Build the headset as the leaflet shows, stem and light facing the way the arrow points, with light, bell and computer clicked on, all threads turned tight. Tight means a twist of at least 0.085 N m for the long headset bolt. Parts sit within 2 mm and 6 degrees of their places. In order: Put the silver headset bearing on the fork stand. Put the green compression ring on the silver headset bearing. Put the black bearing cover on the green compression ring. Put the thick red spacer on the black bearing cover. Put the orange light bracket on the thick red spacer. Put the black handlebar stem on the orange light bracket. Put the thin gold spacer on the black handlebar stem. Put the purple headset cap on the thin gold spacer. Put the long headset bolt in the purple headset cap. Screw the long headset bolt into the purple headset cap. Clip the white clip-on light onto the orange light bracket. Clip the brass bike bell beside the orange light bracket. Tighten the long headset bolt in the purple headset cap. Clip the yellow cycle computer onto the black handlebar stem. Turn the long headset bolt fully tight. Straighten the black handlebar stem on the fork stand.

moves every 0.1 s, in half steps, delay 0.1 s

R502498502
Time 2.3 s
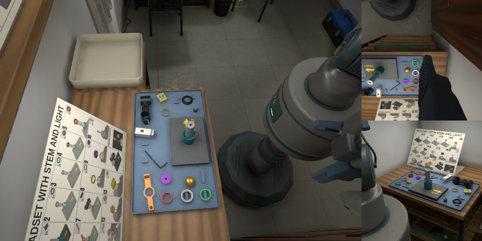C561 R570605277500600501480501402090e622506349

E510498
E535492
E564485
E583481
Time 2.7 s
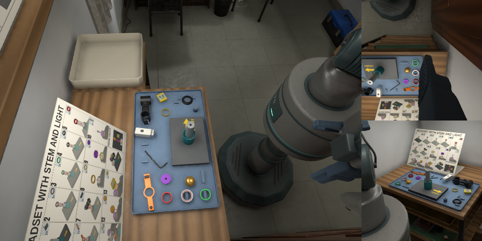C561 R569605277500600501480501402090e622506349

E579482
E554488
hold
hold
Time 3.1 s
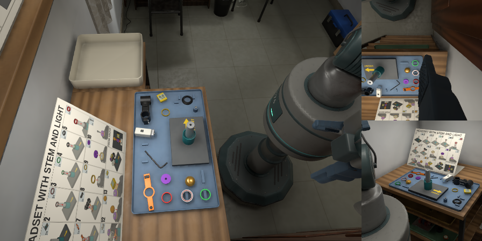C561 R570605277500600501480501402090e622506349

hold
hold
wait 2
R495500513500502498500
R483506526497506497460
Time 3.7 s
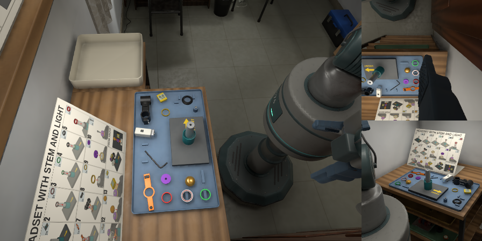C561 R569605277500600501480501402090e622506349

R456522534496512491460
R434538534495518487460
R420554527492522484470
R418560518490524482500
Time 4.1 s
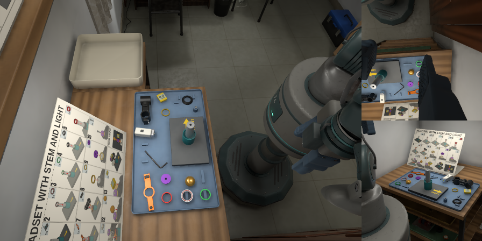C561 R559611283508600497470499405050e614508346

R420564513490528482500
R420568505486530482500
R424570502485530482500
R426572500484530481500
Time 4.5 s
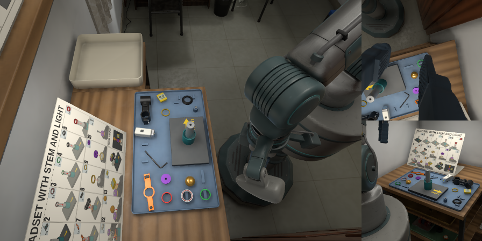C561 R541626285521597485451497413046e594516340

R427574499481530483500
R430578496480532484500
R432580492479532485500
R437582489477532485500
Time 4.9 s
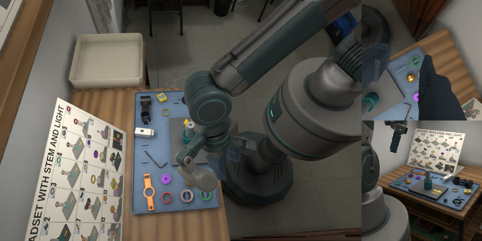C561 R525643285529590467432495427046e574528339

R441586489477530486500
R446590486477530489500
R454594482478528491500
R460594480480526493500
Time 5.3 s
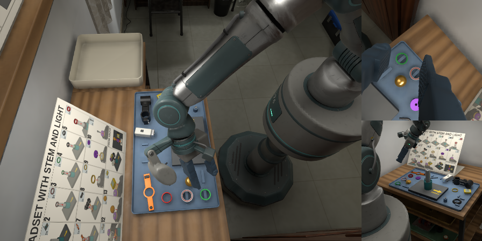C561 R513662282528580447417493445046e557545339

R469594478481524495500
R478590479482520497500
R490570483488512499500
R497544491494506501500
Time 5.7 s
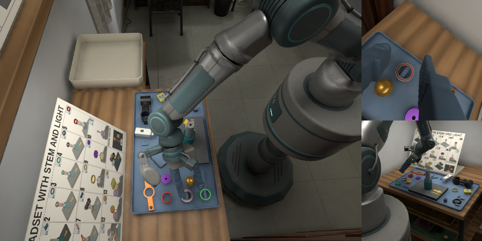C561 R506684278522571433409490460046e547561339

R500518496
R504504501500502500500
R504496500
hold
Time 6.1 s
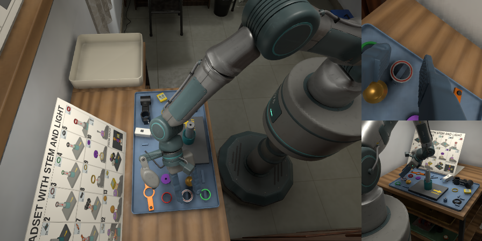C561 R506686277521570432408490461046e546563338

hold
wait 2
R504494500
hold
R503496502
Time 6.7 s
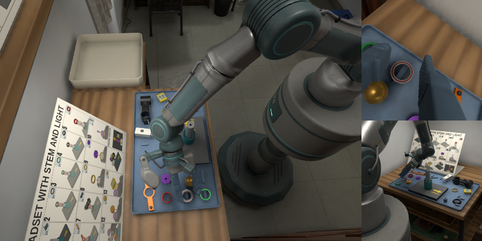C561 R506686277521570432408490461046e547562338

hold
hold
R503506502
R503518502497500501500
R503528502
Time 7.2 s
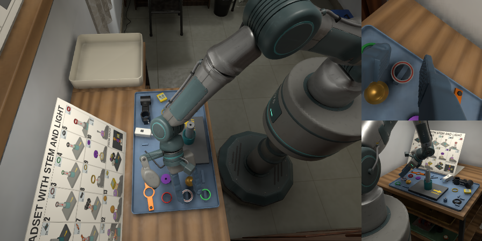C561 R506687277521570432408490461046e546564338

R502532501
R503528502
R505520503499500502500
hold
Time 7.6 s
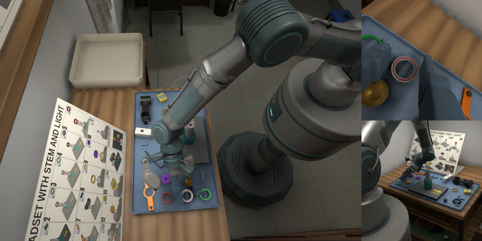C561 R506694277521570431408489461046e544569338

R503500502
hold
R502498501500500500481
hold
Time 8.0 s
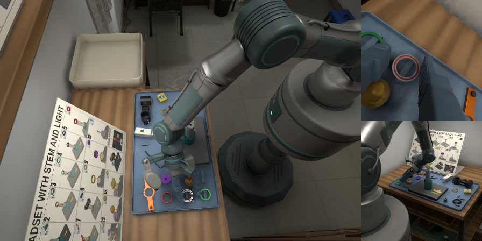C561 R507695277521569431408489461046e544569338

hold
hold
R502494501
R502484501
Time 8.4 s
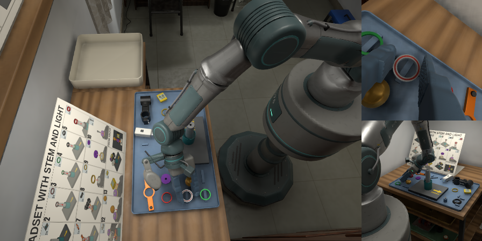C561 R507695277521569431408489461039e544569338

R503474502
R503468502
R503470502
R502478501
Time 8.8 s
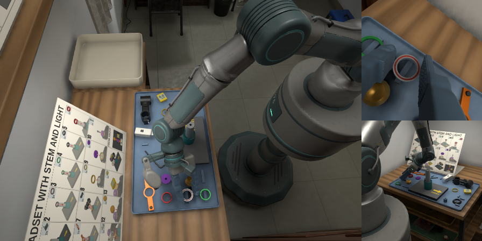C561 R507690278520570431408489461039e545565338

hold
hold
hold
R503484502
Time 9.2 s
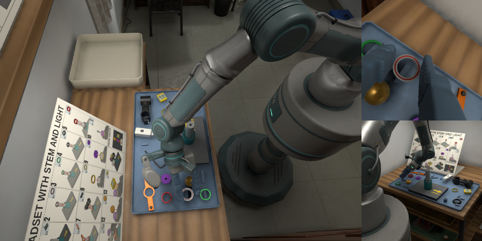C561 R506689277521569431408489461039e545564338

R502466508500502500500
R501444527500508500500
R502430547500516500500
R502428568500520500500
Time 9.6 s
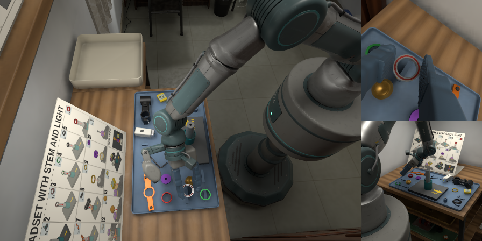C561 R506679282516569430406489467039e549555343

R502434580500524500500
R500442589500526500500
R501448591500526500500
R499454595501526498500
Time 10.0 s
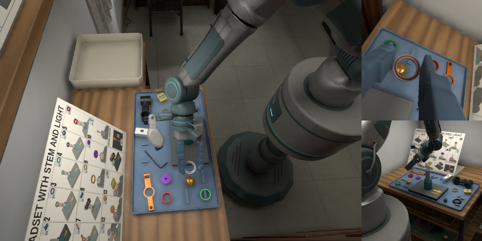C561 R506666300502569428402488485039e557541355

R499458597501526498500
R502462599500526500500
R503466597500524500500
R502474592500520500500
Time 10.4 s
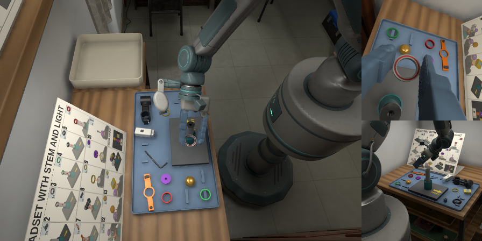C561 R506658321489569429401489504039e564532367

R502482583500516500500
R502502553
R502516520
R500516502502500500500
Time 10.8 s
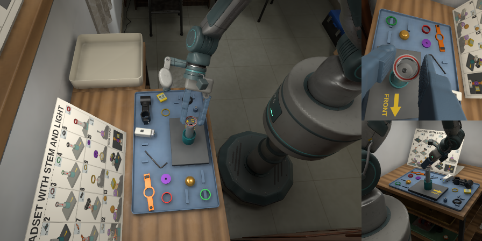C561 R506658333484569429401489511039e565531373

hold
hold
hold
R504500498
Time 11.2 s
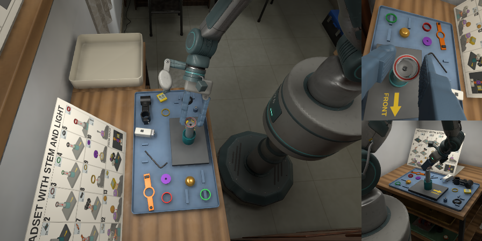C561 R506659333484569430401489512039e565531373

R506502498
R506502498
hold
hold
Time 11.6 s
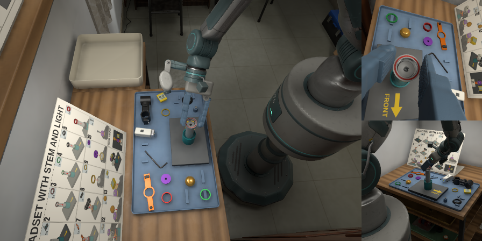C561 R506660332484569430401489512039e565532373

hold
R502502500498498500500
R502506500498494500500
R502506498500490500500
R502502498500488500500
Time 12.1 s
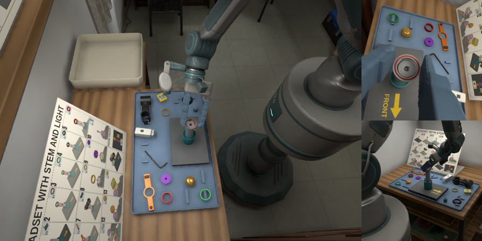C561 R506661332487569429401489508039e563533373

R504502496500486500500
R504502499500486500500
R504504499500486500500
R502508498500486500500
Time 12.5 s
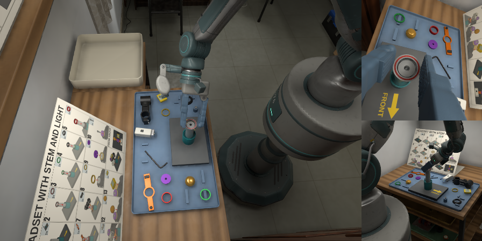C561 R507662332494569428401489498039e561535373

R503514497500484500500
R503518497501486502500
R503520497501488502500
R503518497499490502500
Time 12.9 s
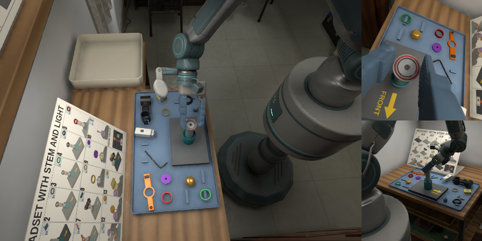C561 R507663331502569428401489488039e558538373

R503514499499492502500
R503510499
R503508499501500503500
hold
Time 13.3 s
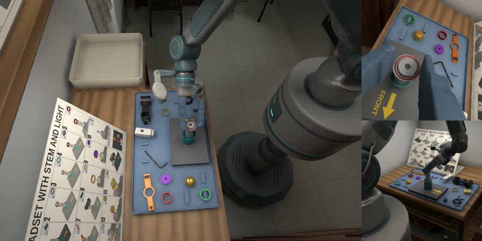C561 R507664331504569427402490485039e557540373

R503510499
R502516501501504503500
R500522500501508503500
R500528500501512503500
R499532502501514503500
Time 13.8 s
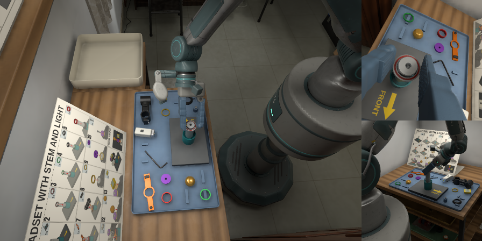C561 R507667331500569427401489489040e557540373

R499534502499514502500
R499536502502514501500
R500534502501516502500
R500532502502516502500
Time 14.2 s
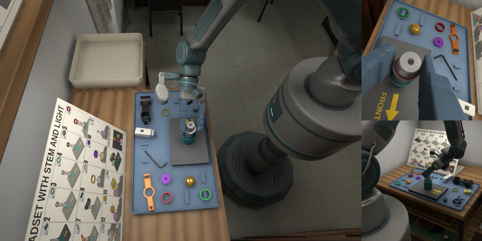C561 R507671332494569428401490498039e555542374

R500534502502514502500
R500534502502514500500
R500532502502512500500
R500526502502510502500
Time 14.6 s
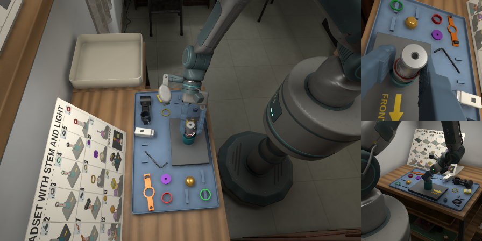C561 R506676332487569428401490509039e554544374

R500520502502508502500
hold
hold
hold
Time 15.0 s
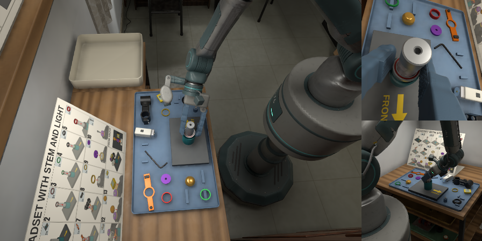C561 R506678332484568429401490513039e553545375

R500504500
R500500500502500502510
R500498500502500502507
hold
hold
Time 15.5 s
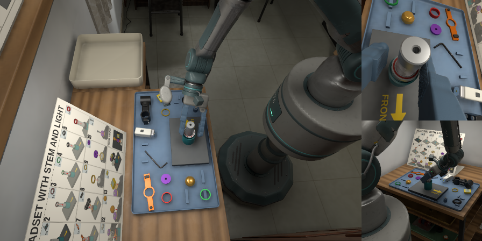C561 R506678332484569429401489513048e553545374

hold
hold
R500496500
hold
hold
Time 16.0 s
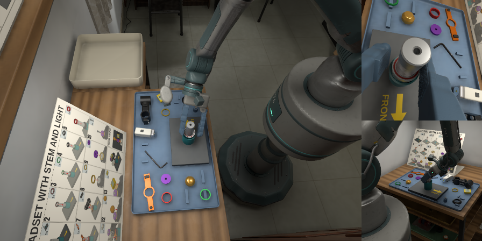C561 R506678332483569430401489513046e554544374

hold
R502488502
R502480502498500500488
R506480500490498503500
R510486499480496505500
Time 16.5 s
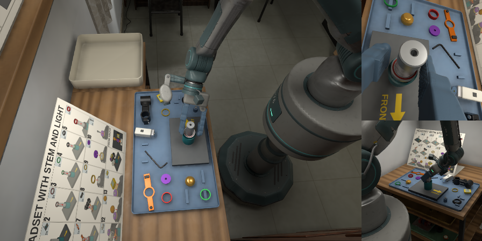C561 R506675332483568429401489513042e555543375

R510492501478498504500
R508496501481498504500
hold
hold
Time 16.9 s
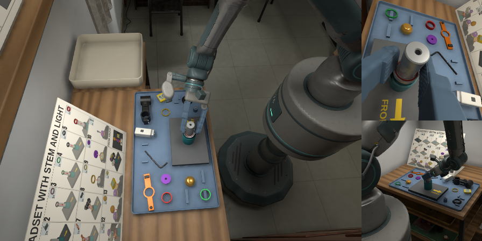C561 R507674332483557420402488513034e552547379

hold
R505498505500500500493
R504498509
R504498509
R504500509500500500500
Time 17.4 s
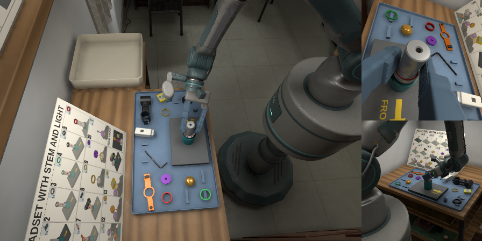C561 R507674333483557420401488513032e552548380

R505504507500498500500
R503510507500496502495
R503514505502490502500
R504516503503482505500
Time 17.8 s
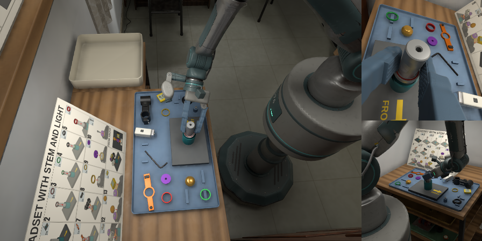C561 R507675333485556418401491512031e551549380

R502518500503478507500
R502520498505478507500
R502522499504482507500
R503522497504486507500
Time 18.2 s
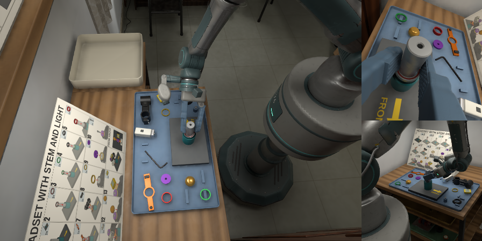C561 R508675333497556417401490497030e549553380

R501520496503490505500
hold
R501518496
R501518496504500506500
